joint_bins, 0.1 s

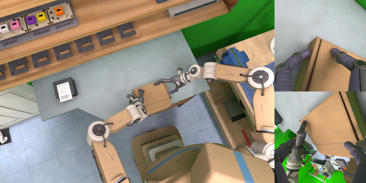R joints 97 24 -125 86 -19 21 -76, 459 -61 1033, 5 65 -76, -50 -64 -59, 102, tips 0 -60 146, 0 59 146. L joints 78 16 -114 93 -38 -50 -88, 498 96 946, 66 -14 -74, 32 -84 44, 42, tips 0 31 147, 0 -28 147. Torso joints 632. Base. Camera 239 185 2087, 23 -9 -97, -32 -95 1

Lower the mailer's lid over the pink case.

129 129 130 139 127 119 131 207 128 128 128 128 128 128 128 128 128 128 128 128 128 55 128 128 128 128 128 128 128 128 128 128
